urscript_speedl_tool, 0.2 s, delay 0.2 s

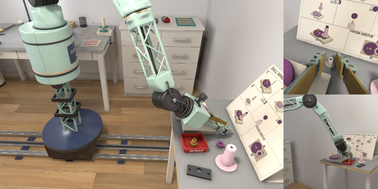R 366 637 657, 81 56 15, 18 0 -98, 33. Camera 1457, 0 58 82, 100 0 0

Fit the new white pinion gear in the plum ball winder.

speedl(in_tool([0.000, 0.000, 0.000, 0.00, 0.00, 0.00]), a=5)
rq_move(255)
